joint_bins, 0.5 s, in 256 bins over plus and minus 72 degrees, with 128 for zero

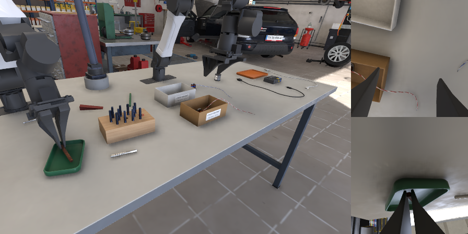R joints 11 -5 139 9 96 8, 384 -247 19, 61 1 -79, -2 100 0, 6. L joints 0 24 75 80 89 -1, 396 295 122, 1 -2 -100, 3 100 -2, 75. Camera 840 -310 318, -63 61 -48, 67 74 6

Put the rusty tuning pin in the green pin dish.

128 127 130 124 129 129 0 128 128 128 128 128 128 255
